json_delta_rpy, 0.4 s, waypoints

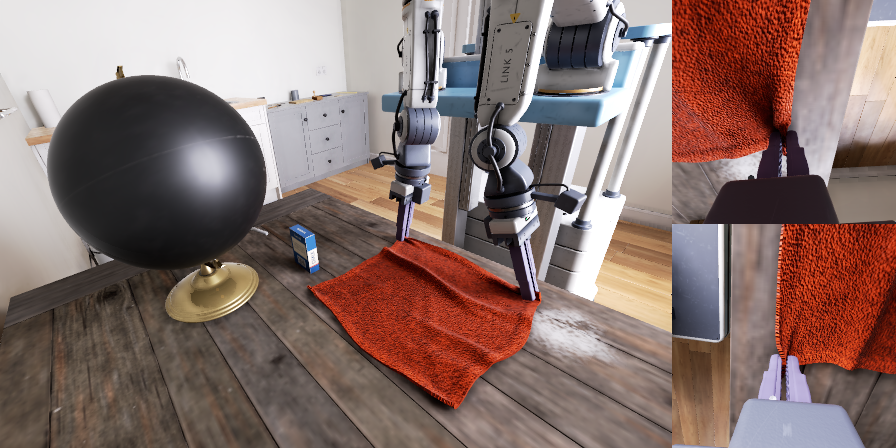R 609 24 17, 1 -13 -99, 100 6 0, 5. L 614 295 17, -2 34 -94, -100 -5 0, 4. Camera 1092 426 381, -53 -71 -46, -77 63 -9

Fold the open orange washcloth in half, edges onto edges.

{"right": {"position": {"x": 8.1, "y": 1.1, "z": 17.9}, "rotation": {"roll": 0.0, "pitch": 0.0, "yaw": 0.2}, "grip": 0.00}, "left": {"position": {"x": 8.0, "y": -0.2, "z": 17.7}, "rotation": {"roll": 0.1, "pitch": -0.1, "yaw": 0.1}, "grip": 0.00}}
